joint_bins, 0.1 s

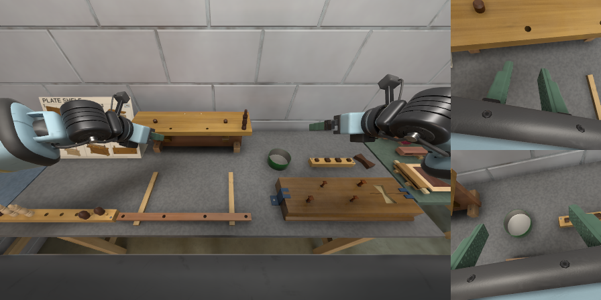R joints 69 68 -39 129 -127 77 48, 506 -323 1116, 74 6 -67, 8 -100 0, 110. L joints 111 63 -98 121 -121 55 49, 531 243 1053, 63 -23 -74, -34 -94 0, 35. Torso joints 478. Base. Head 0 47. Camera 143 0 1399, 68 0 -73, 0 -100 0

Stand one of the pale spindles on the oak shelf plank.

127 128 127 127 127 127 128 255 125 141 127 132 128 125 121 81 129 128 128 128 128 128
